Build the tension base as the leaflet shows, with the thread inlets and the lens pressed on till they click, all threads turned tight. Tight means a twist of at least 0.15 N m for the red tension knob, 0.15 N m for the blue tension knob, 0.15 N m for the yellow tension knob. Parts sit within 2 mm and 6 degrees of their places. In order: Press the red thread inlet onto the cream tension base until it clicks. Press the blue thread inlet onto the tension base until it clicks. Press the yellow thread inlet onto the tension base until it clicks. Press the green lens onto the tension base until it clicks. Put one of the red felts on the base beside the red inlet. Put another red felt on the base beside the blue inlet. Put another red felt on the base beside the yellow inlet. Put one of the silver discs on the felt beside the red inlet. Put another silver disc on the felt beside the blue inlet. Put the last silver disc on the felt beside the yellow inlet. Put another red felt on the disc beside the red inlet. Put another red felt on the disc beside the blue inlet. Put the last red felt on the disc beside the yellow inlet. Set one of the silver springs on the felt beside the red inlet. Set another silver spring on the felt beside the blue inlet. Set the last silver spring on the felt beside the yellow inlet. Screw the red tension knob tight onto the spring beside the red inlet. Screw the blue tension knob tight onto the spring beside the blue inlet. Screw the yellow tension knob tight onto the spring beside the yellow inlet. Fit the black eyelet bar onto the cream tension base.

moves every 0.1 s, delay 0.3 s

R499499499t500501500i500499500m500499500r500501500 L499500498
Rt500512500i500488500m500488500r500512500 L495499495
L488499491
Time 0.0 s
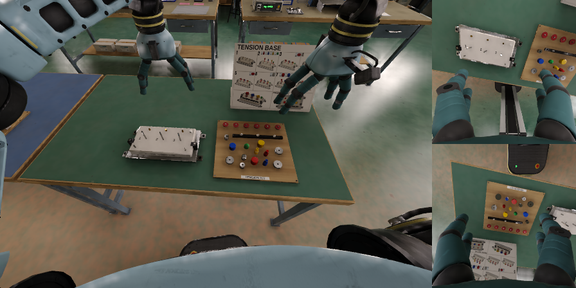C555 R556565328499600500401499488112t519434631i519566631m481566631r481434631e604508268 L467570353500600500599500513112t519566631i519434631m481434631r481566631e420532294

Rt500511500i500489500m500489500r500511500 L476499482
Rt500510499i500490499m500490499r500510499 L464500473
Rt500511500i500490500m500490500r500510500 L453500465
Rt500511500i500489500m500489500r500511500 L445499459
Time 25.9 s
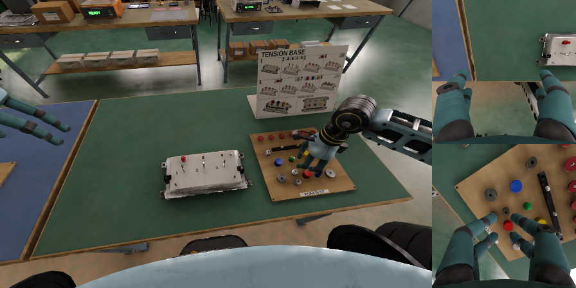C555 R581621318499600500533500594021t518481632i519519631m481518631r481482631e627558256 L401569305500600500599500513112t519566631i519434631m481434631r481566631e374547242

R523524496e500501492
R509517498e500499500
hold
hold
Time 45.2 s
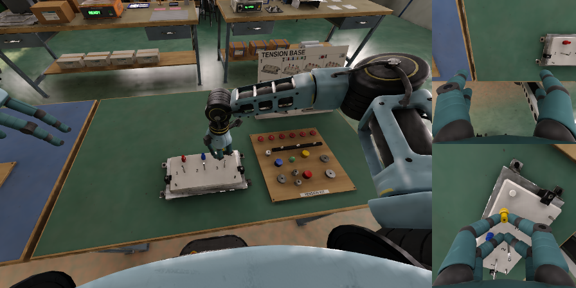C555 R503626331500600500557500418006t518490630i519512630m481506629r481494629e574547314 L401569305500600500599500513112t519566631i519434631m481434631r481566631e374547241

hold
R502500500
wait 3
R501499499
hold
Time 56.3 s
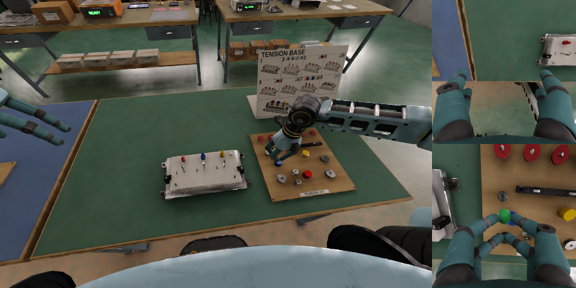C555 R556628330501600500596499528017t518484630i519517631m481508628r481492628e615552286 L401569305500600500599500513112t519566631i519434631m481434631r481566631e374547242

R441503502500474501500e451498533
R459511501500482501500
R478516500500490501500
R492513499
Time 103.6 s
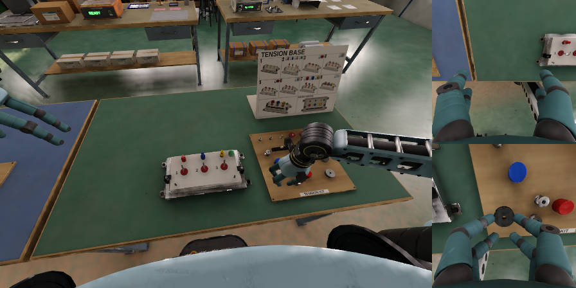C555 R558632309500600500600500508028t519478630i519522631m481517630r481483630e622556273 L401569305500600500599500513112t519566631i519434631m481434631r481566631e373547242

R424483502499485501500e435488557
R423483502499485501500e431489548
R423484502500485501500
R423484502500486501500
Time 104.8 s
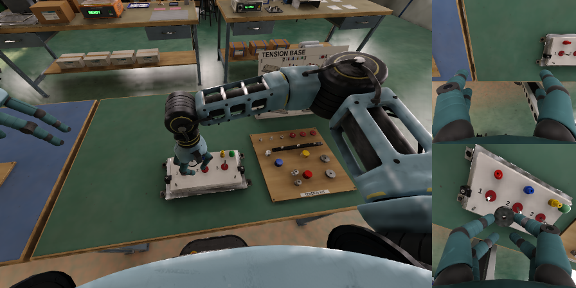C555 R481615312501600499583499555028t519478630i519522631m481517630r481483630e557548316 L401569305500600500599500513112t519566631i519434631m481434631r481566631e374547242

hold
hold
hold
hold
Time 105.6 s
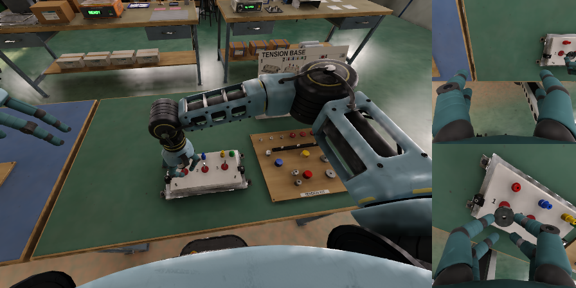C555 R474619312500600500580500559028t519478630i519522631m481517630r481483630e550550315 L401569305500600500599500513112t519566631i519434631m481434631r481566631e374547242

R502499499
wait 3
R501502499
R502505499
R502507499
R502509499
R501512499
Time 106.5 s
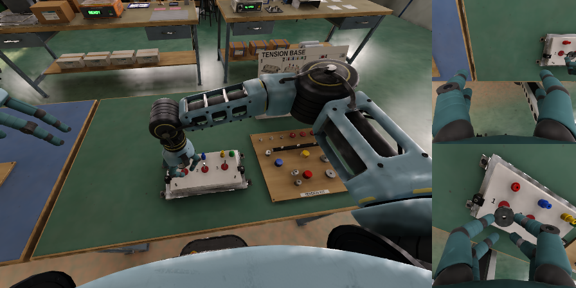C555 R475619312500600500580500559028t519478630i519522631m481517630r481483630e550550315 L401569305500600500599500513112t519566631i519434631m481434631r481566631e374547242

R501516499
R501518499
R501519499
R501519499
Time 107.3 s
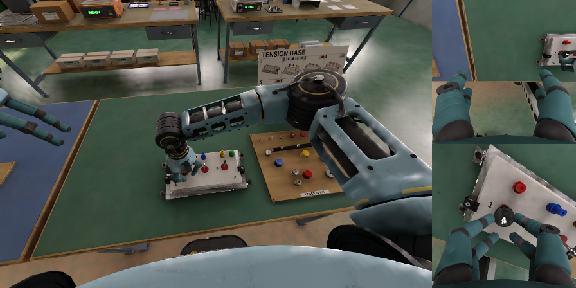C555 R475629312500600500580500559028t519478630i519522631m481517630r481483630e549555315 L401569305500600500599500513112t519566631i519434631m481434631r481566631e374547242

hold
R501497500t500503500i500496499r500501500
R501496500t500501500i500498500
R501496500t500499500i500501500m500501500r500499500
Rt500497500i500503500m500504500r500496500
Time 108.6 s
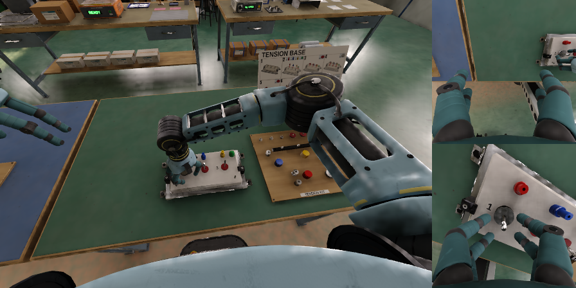C555 R475631313500600500580500559040t519472631i519528631m481527631r481474631e549556315 L401569305500600500599500513112t519566631i519434631m481434631r481566631e374547242

hold
R501490499
R502479499
R504461499e506478500
R509451499500501500500 Le500499500
R531458499500503500500
R555473500499506500500
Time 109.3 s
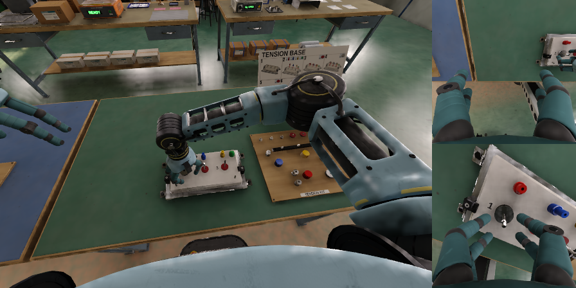C555 R475628313500600500580500559040t519471631i519528631m481528631r481472631e550555315 L401569305500600500599500513112t519566631i519434631m481434631r481566631e374547242

R573491500499508500500
R579501500499508500500
R580508499500508499500
R579510498500508499500
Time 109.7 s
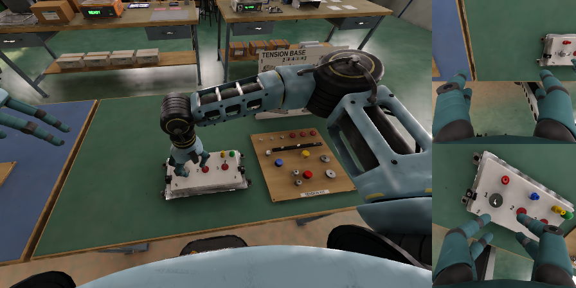C555 R484615313500600501582500557040t519471631i519528631m481528631r481472631e560546316 L401569305500600500599500512112t519566631i519434631m481434631r481566631e375547242

R579512498499508499500
R579513499499508499500
R580514499499508499500
R580514499500508499500
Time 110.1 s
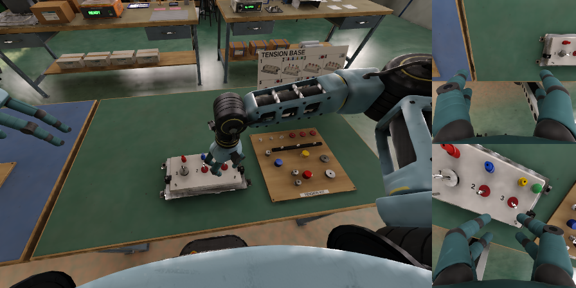C555 R511616313499600501587500548040t519471631i519528631m481528631r481472631e587546309 L401569305500600500599500512112t519566631i519434631m481434631r481566631e374547241

R579513499500508499500
R579513498500508498500
R579514498499508498500
R579514499499508498500
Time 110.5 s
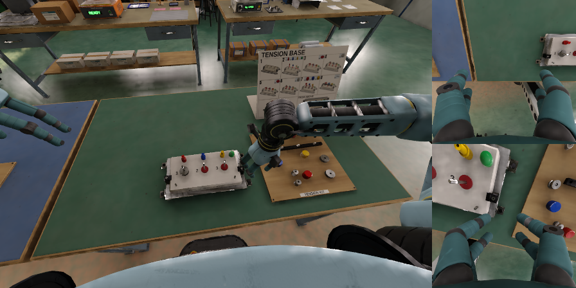C555 R538621313499600500592501540040t519471631i519528631m481528631r481472631e611550291 L401569305500600500599500513112t519566631i519434631m481434631r481566631e374547241

R579514499500509499500
R580514499500509499500e510511437
R580515499500508499500e505510446
R578516499500508499500e501509458
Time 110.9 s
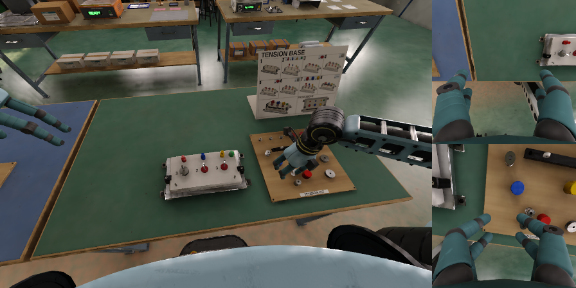C555 R565625313499600500595501531040t519471631i519528631m481528631r481472631e625556266 L401569305500600500599500513112t519566631i519434631m481434631r481566631e374547242

R573518498500507498500e499505470
R565519498500507498500e499503480
R550518498500505499500
R534516499500504499500
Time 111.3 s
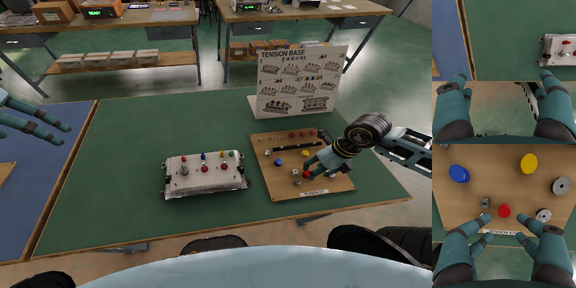C555 R593630314499600500598501521040t519471631i519528631m481528631r481472631e627559246 L401569305500600500599500513112t519566631i519434631m481434631r481566631e374547242

R518510499
hold
hold
hold
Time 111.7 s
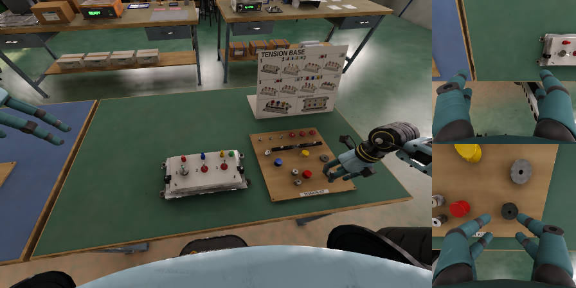C555 R611636313499600500599501514040t519471631i519528631m481528631r481472631e627559241 L401569305500600500599500513112t519566631i519434631m481434631r481566631e373547242

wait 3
R499500499
hold
hold
R499499499
hold
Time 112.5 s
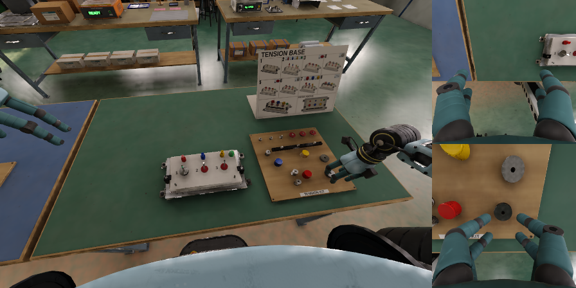C555 R613638313500600500599500513040t519471631i519528631m481528631r481472631e627559241 L401569305500600500599500513112t519566631i519434631m481434631r481566631e374547242

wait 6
R499505500
R499511500
R499515499
R500514499
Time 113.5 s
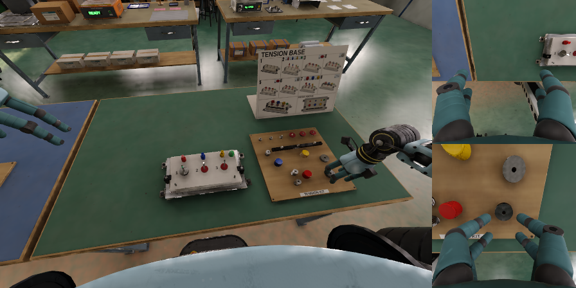C555 R613638313500600500599500513040t519471631i519528631m481528631r481472631e627559241 L401569305500600500599500513112t519566631i519434631m481434631r481566631e374547242

R500509499
hold
Ri500501500
hold
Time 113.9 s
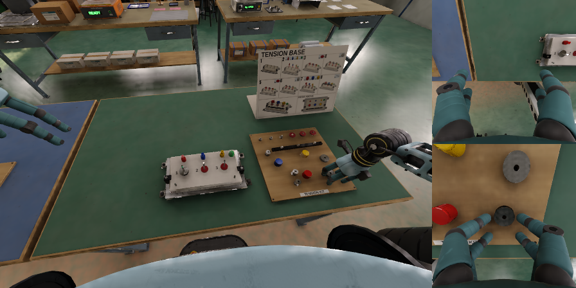C555 R613642313500600500599500513040t519471631i519528631m481528631r481472631e627559243 L401569305500600500599500513112t519566631i519434631m481434631r481566631e374547242

hold
Rt500511500i500489500m500489500r500511500
Rt500502500i500496500m500496500r500504500
Rt500503500i500494499m500494499r500507499
Rt500503499i500493498m500494498r500507498
Rm500494499
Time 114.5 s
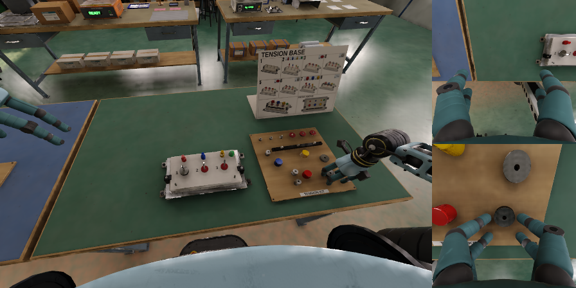C555 R613643314500600500599500513038t519473631i519527631m481528631r481473631e627559244 L401569305500600500599500513112t519566631i519434631m481434631r481566631e374547242

Ri500495499r500505499
hold
hold
R501499499
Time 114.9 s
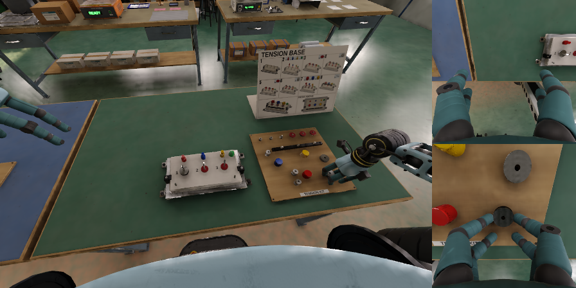C555 R613643314500600500599500513030t519476631i519522630m481520630r481481630e627559244 L401569305500600500599500513112t519566631i519434631m481434631r481566631e374547242

R501497499
R500494499
R500492499
R500493499
hold
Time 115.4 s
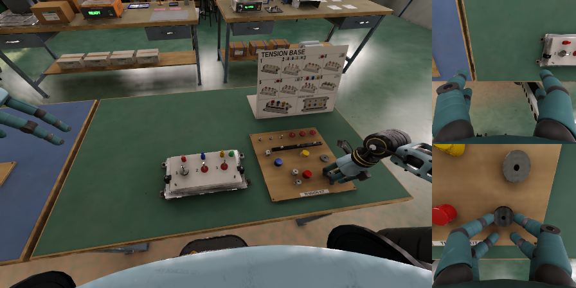C555 R613642313500600500599500513029t519477631i519522630m481518630r481483629e627559243 L401569305500600500599500513112t519566631i519434631m481434631r481566631e374547242

hold
hold
R495491499
R488483499
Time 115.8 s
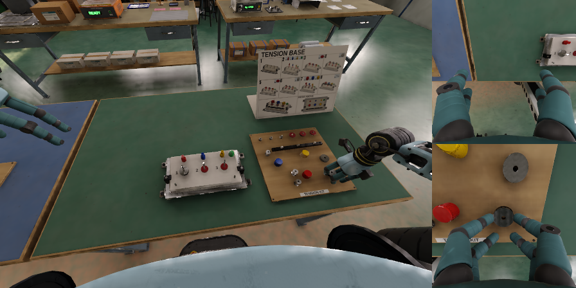C555 R613640313500600500599500513029t519477631i519522630m481518630r481483629e627559243 L401569305500600500599500513112t519566631i519434631m481434631r481566631e374547242

R472476499e500501499
R455474499e500502507
R439475500e501499518
R430478500e501496529
R425481500e499494542
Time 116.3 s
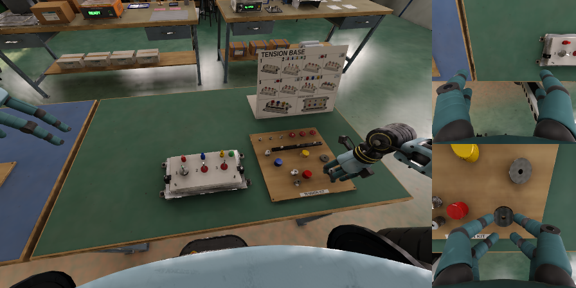C555 R609636313500600500599500513029t519477631i519522630m481518630r481483629e627559242 L401569305500600500599500513112t519566631i519434631m481434631r481566631e373547242

R423483499
R422485499
R422486499
R422486499e474483573 Le500501500
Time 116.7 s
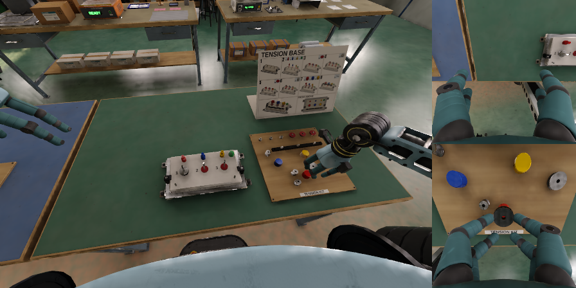C555 R586628314501600500599499513029t519477631i519522630m481518630r481483629e627558251 L401569305500600500599500513112t519566631i519434631m481434631r481566631e374547242

R422487499e464480574
R422486499
R422486499
R421486499
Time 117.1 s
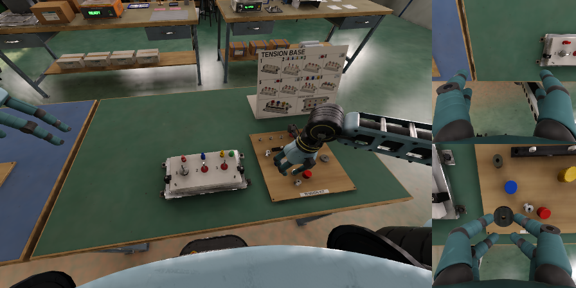C555 R559623314501600500599499513029t519477631i519522630m481518630r481483629e622554274 L401569305500600500599500513112t519566631i519434631m481434631r481566631e374547242

R421487499
R421488499
R421491499e427493536
R425496499
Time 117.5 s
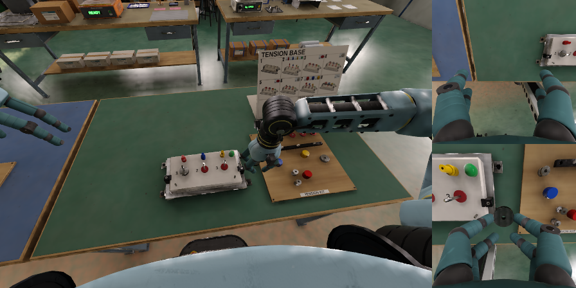C555 R532618314501600500599499513029t519477631i519522630m481518630r481483629e604547298 L401569305500600500599500513112t519566631i519434631m481434631r481566631e374547242

R433502499
R453509498
R472514499
R488512500
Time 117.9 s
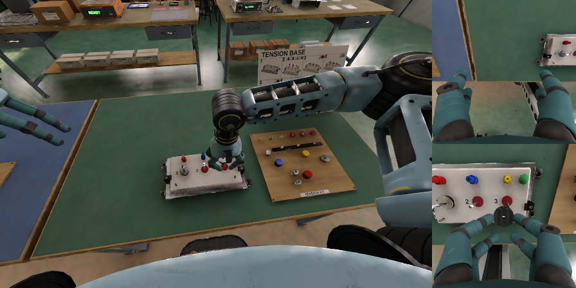C555 R505615314501600500599499513029t519477631i519522630m481518630r481483629e579545312 L401569305500600500599500513112t519566631i519434631m481434631r481566631e374547242

hold
hold
hold
hold
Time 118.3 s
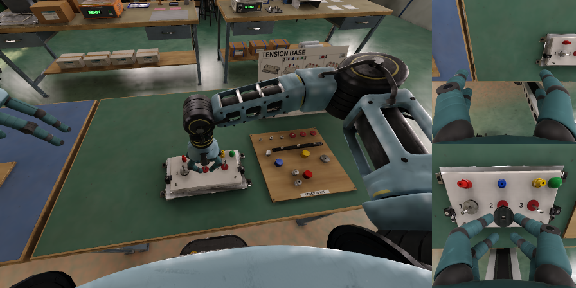C555 R492619314501600500599499513029t519477631i519522630m481518630r481483629e567547315 L401569305500600500599500513112t519566631i519434631m481434631r481566631e374547242

R501502499
R501505498
R501507498
R501509499
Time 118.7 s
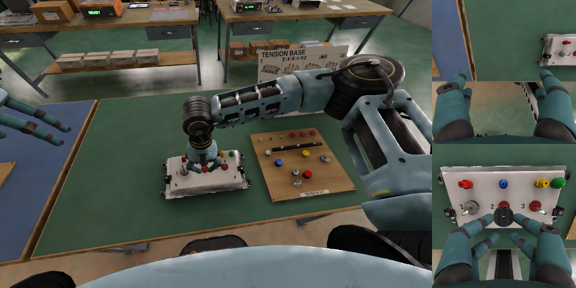C555 R491619314500600500599500513029t519477631i519522630m481518630r481483629e566548315 L401569305500600500599500513112t519566631i519434631m481434631r481566631e374547242

R501512499
R501516499
R501518499
R502519499
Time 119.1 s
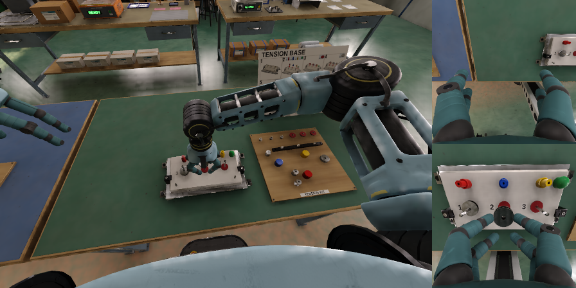C555 R491622314500600500599500513029t519477631i519522630m481518630r481483629e566549315 L401569305500600500599500513112t519566631i519434631m481434631r481566631e374547242

R501518499
R501517499
R501511499
hold
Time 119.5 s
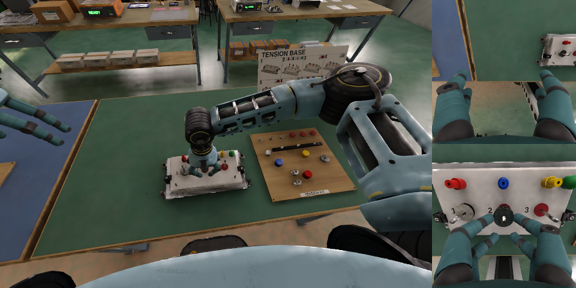C555 R491628314500600500599500513029t519477631i519522630m481518630r481483629e565552316 L401569305500600500599500513112t519566631i519434631m481434631r481566631e374547242

hold
hold
hold
hold
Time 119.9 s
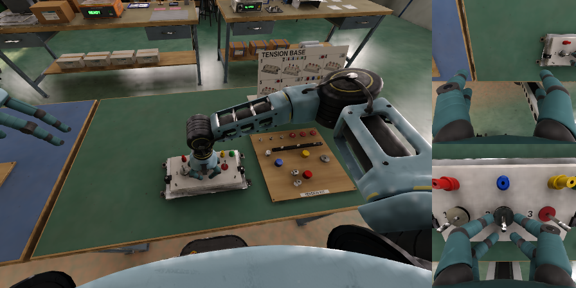C555 R491632314500600500599500513029t519477631i519522630m481518630r481483629e565554316 L401569305500600500599500513112t519566631i519434631m481434631r481566631e374547242

hold
R502499500
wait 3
R501498499
R501496499t500501500i500499500
Rt500499500i500501500m500501500r500499500
Rt500497500i500503500m500504500r500496500
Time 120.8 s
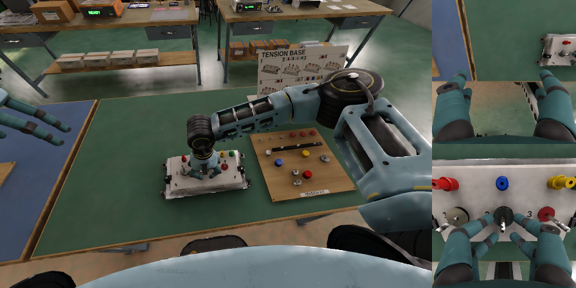C555 R491632314500600500599500513029t519477631i519522630m481518630r481483629e565554316 L401569305500600500599500513112t519566631i519434631m481434631r481566631e374547242

Rt500495500i500505500m500505500r500495500
R501499499i500504500
Rt500498500m500506501r500493501
R501498499m500506501r500493501
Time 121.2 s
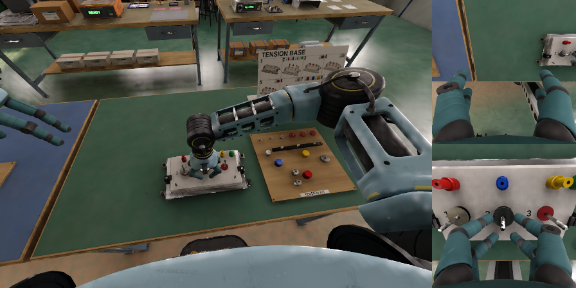C555 R491631314500600500599500513032t519476631i519524631m481519630r481482629e565554316 L401569305500600500599500513112t519566631i519434631m481434631r481566631e374547242

R501490499
R502479499i500501500r500496501
R503462500m500502500
R509451500
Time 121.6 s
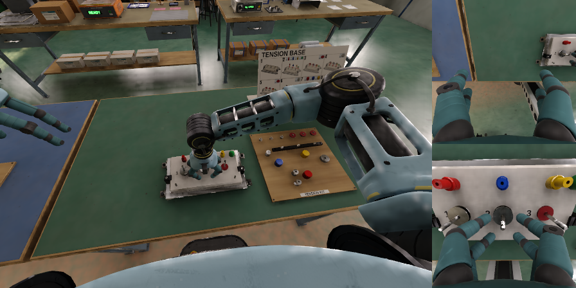C555 R491631314500600500599500513039t519472631i519527631m481525631r481476630e565554316 L401569305500600500599500513112t519566631i519434631m481434631r481566631e374547242

R531458503
R555475506e553485486
R572493509
R578503509
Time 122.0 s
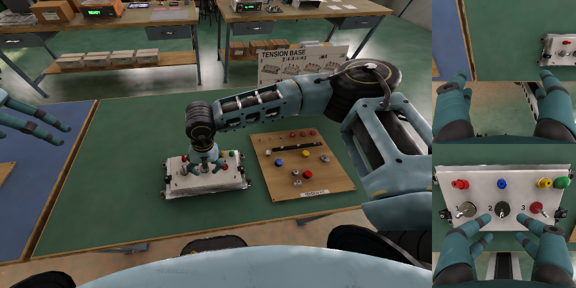C555 R492620314500600500599500513040t519472631i519528631m481528631r481472631e568549315 L401569305500600500599500513112t519566631i519434631m481434631r481566631e374547242

R579509509t500499500
R579512509
R579514509
R579515509
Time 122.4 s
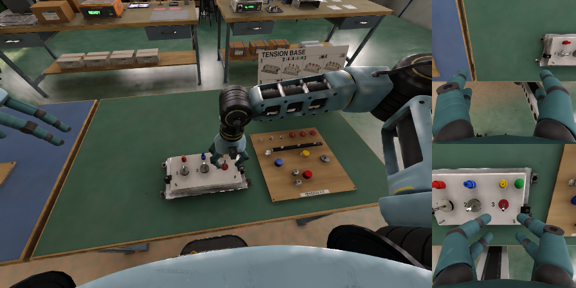C555 R514614317499600500599501513040t519472631i519528631m481528631r481472631e589545308 L401569305500600500599500513112t519566631i519434631m481434631r481566631e374547242

R579516509
R579516508
R579516508
R579515509
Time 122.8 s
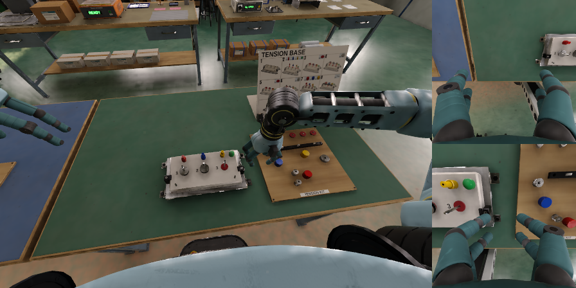C555 R541619321499600500599501513041t519471631i519528631m481528631r481472631e611550292 L401569305500600500599500513112t519566631i519434631m481434631r481566631e374547242

R579515509
R579516509
R578517509
R577518509
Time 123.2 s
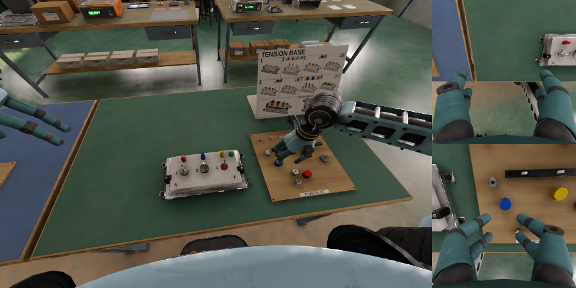C555 R568624325499600500599501513041t519471631i519528631m481528631r481472631e623554272 L401569305500600500599500513112t519566631i519434631m481434631r481566631e374547242

R573519508
R565519507
R550518504
R533517502
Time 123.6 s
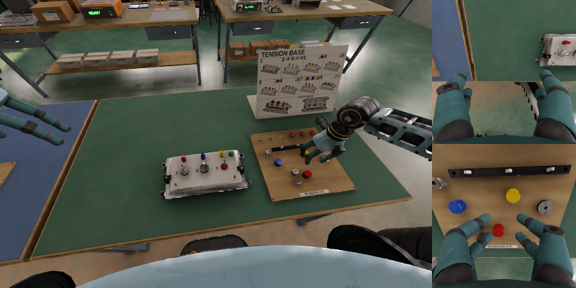C555 R595630328499600500599501513041t519471631i519528631m481528631r481472631e626556260 L401569305500600500599500513112t519566631i519434631m481434631r481566631e374547242

R517511501
R507505500
hold
hold
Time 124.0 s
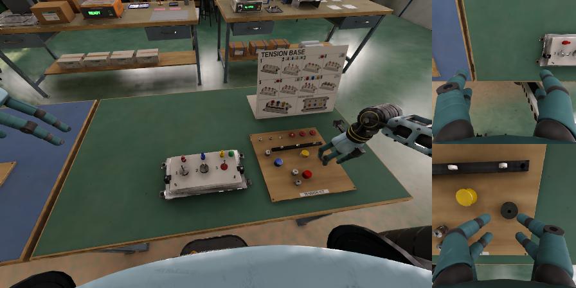C555 R613636330499600500599501513041t519471631i519528631m481528631r481472631e626557259 L401569305500600500599500513112t519566631i519434631m481434631r481566631e373547242

hold
hold
hold
hold
R499500499
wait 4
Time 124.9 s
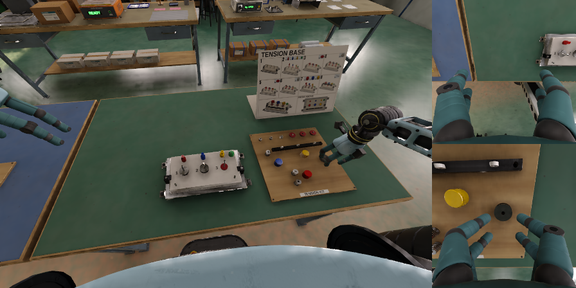C555 R615638331500600500599500513041t519471631i519528631m481528631r481472631e626557259 L401569305500600500599500513112t519566631i519434631m481434631r481566631e374547242

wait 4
R499505499
R499510499
R499514499
R499513499
R500509499
R500504499
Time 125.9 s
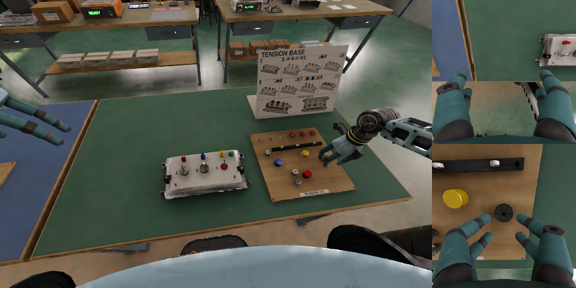C555 R615639331500600500599500513041t519471631i519528631m481528631r481472631e626557260 L401569305500600500599500513112t519566631i519434631m481434631r481566631e374547242

hold
hold
hold
Rt500511500i500489500m500489500r500511500
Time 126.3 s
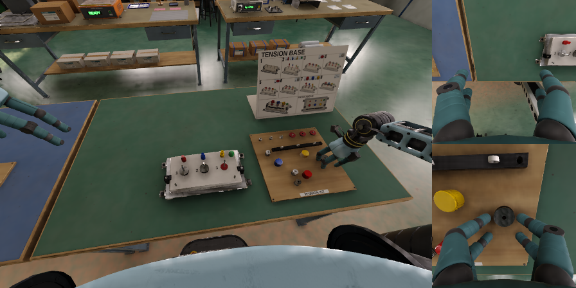C555 R615643331500600500599500513041t519471631i519528631m481528631r481472631e626557261 L401569305500600500599500513112t519566631i519434631m481434631r481566631e374547242

hold
Rt500503500i500498500m500498500r500503500
Rt500501499i500495499m500497499r500503499
Rr500502499
Rt500504499i500493499m500495499r500505499
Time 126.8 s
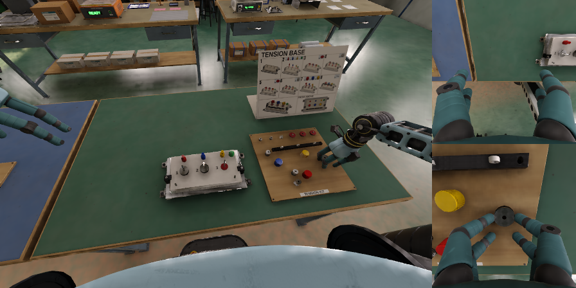C555 R615643331500600500599500513030t519478631i519524631m481521631r481479631e626557261 L401569305500600500599500513112t519566631i519434631m481434631r481566631e374547242

hold
hold
hold
R500499499
